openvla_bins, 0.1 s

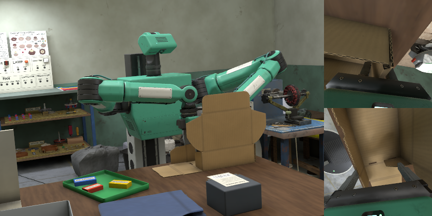R 120 152 1683, 10 99 6, 30 3 -95, 110. L 339 185 1728, 19 92 -33, 94 -8 33, 35. Base. Camera 472, -6 -99 -14

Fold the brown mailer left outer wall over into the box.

128 128 128 128 128 128 255 129 128 128 127 129 127 14 128 128 128
